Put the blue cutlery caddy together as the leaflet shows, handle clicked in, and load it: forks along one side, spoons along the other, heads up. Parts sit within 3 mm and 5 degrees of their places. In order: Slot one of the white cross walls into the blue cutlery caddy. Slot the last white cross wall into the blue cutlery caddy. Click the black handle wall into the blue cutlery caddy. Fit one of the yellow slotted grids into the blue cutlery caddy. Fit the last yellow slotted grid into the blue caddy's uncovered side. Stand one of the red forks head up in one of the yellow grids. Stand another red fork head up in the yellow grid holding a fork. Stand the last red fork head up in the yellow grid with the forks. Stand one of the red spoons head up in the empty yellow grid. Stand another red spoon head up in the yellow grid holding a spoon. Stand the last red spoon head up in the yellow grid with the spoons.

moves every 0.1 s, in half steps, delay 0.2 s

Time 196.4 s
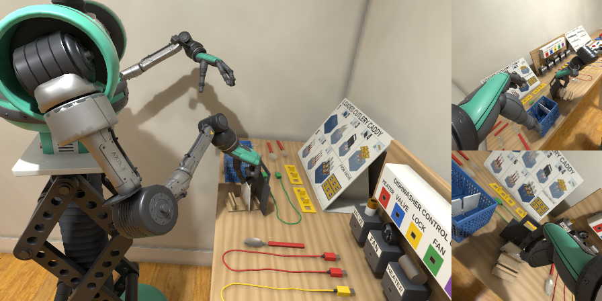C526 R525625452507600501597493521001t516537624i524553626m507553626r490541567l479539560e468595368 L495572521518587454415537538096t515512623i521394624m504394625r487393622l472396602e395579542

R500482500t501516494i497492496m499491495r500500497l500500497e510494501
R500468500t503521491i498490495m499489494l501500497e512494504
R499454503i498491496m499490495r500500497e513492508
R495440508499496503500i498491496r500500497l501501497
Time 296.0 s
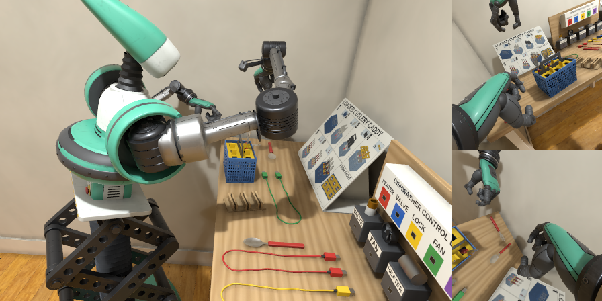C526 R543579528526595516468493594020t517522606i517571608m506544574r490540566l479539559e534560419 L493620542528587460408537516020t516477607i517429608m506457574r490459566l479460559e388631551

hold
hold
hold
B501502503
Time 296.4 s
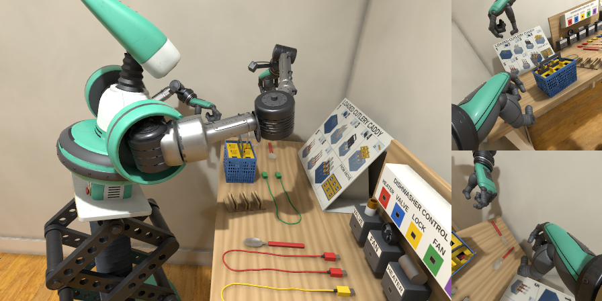C526 R545582531517597516468490594020t517522606i517571608m506544574r490540566l479539559e533562423 L493620542528587460408537516020t516477607i517429608m506457574r490459566l479460559e388631551

R500500500 B502506509
B503509513
B502507510
hold
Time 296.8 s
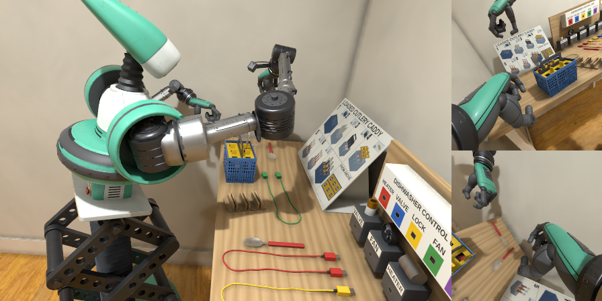C526 R545582532517597516467490594020t517522606i517571608m506544574r490540566l479539559e534562425 L492620543529587461408537515020t516477607i517429608m506457574r490459566l479460559e387631552

hold
hold
R501504497e503514505 L501502497
R499518506e510548512 L499516503e499512503
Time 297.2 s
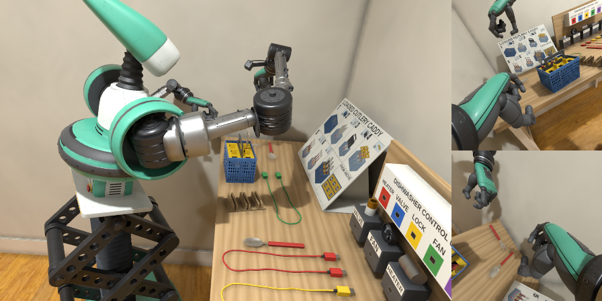C526 R542582538517597516465491593020t517522606i517571608m506544574r490540566l479539559e534562429 L489620547530587461408537513020t516477607i517429608m506457574r490459566l479460559e385631553

R499538506498500501500e516582521 L501534504498500501500e499530503
R504552502e519602521 L501550502e501544502
R506560501499500503500e519608521 L503558501e499552498
R503556501e518598520 L502554499e500552500
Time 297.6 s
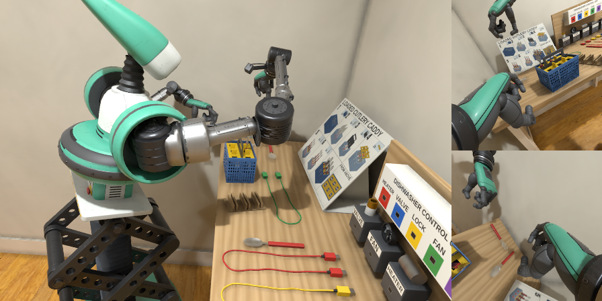C526 R542586537517597516465491593020t517522606i517571608m506544574r490540566l479539559e535570431 L489623547529587461408537513020t516477607i517429608m506457574r490459566l479460559e385634553

R500548500e516586518 L500548500500500500500e503552501
R497540499e514576517 L499544498e507552503
R497542499e515574519 L500542500e507552503
R497542499e515576519 L500542500e507552503
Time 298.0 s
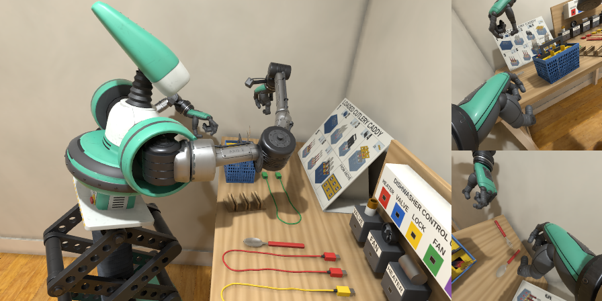C526 R543598538515598516465490593020t517522606i517571608m506544574r490540566l479539559e539591435 L490635547529587461408536513020t516477607i517429608m506457574r490459566l479460559e385645553

R499540498e513574520 L500540500e507552503
R497532499e513572523 L499536498e507552503
R496522498501500497500e510564527 L497524499e510550508
R495506496e506546524 L496510498502500499500e510536508
